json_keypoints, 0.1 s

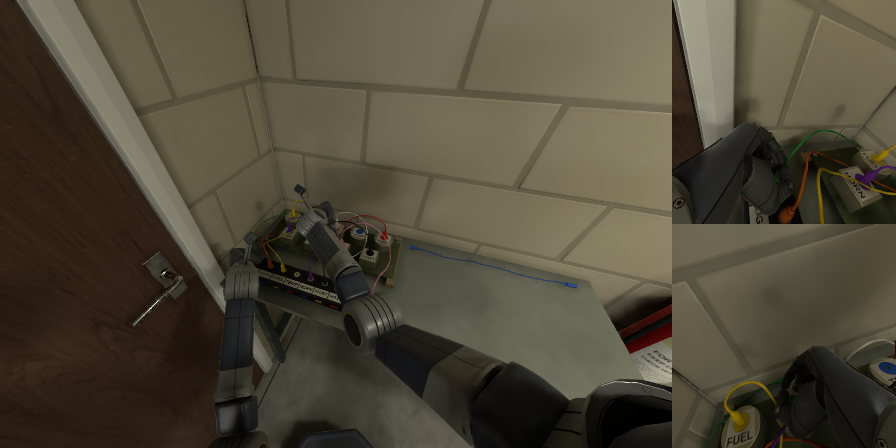R 790 26 97, 63 44 -63, 57 -82 0, 0, tips 17 37 106, 19 54 108, 6 44 74, -10 40 66, -21 39 59. L 622 211 71, 71 -33 -63, -42 -91 0, 0, tips 18 -37 107, 19 -53 108, 6 -43 74, -10 -40 66, -21 -39 59. Base. Camera 118 -6 624, 75 -6 -66, -8 -100 0
{"right": {"points": [713.4, -27.1, 172.9, 783.8, 34.3, 96.9, 795.2, 17.9, 97.0], "thumb": [17.2, 36.9, 106.4], "index": [18.8, 53.5, 108.1], "middle": [6.1, 43.6, 74.0], "ring": [-9.9, 40.2, 66.2], "little": [-21.0, 39.2, 59.2]}, "left": {"points": [536.9, 250.2, 145.7, 617.5, 201.8, 70.6, 625.9, 219.9, 70.6], "thumb": [17.9, -36.8, 106.6], "index": [18.9, -53.0, 108.3], "middle": [6.1, -43.4, 74.0], "ring": [-10.2, -40.3, 66.2], "little": [-21.2, -39.2, 59.3]}, "base": [0.0, 0.0, 0.000]}

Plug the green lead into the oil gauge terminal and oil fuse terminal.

{"right": {"points": [713.6, -28.4, 166.0, 783.9, 33.0, 90.0, 795.4, 16.7, 90.0], "thumb": [17.2, 40.9, 106.4], "index": [19.9, 48.5, 107.1], "middle": [6.0, 43.5, 73.6], "ring": [-10.0, 40.6, 66.0], "little": [-20.7, 39.2, 59.2]}, "left": {"points": [535.8, 249.8, 139.3, 616.3, 201.3, 63.9, 624.7, 219.5, 63.9], "thumb": [17.9, -37.8, 106.6], "index": [18.9, -52.9, 107.3], "middle": [6.5, -43.2, 74.6], "ring": [-10.2, -40.3, 66.4], "little": [-21.0, -38.8, 60.0]}}
